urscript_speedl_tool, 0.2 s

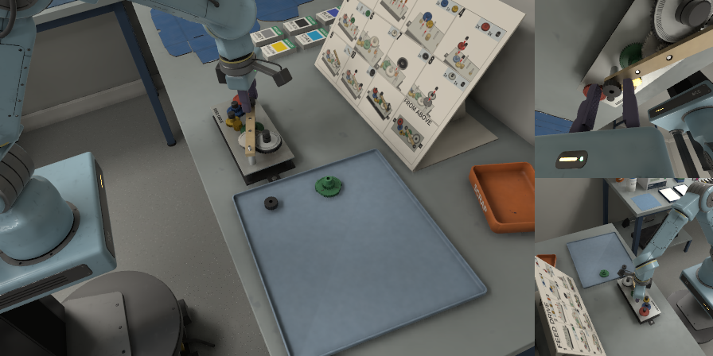R -103 504 677, 1 100 1, -28 1 -96, 33. Base. Camera 589, -9 73 68, 99 12 0

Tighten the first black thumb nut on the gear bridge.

speedl(in_tool([0.024, -0.002, -0.001, 0.01, -0.02, -1.55]), a=5)
rq_move(136)
set_base([0.000, 0.000, 0.00])
